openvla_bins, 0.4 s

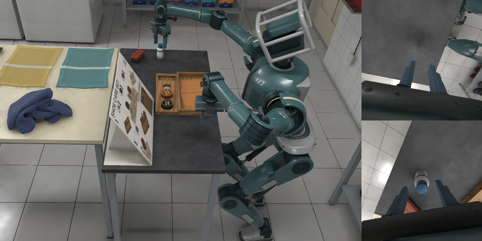R -111 -415 2044, -5 75 66, 71 49 -51, 60. L 108 5 1544, -6 74 67, 100 1 7, 30. Base. Camera 1162, 6 -74 -67

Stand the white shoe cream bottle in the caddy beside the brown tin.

127 152 150 128 128 128 125 128 128 128 128 128 128 69 128 128 128
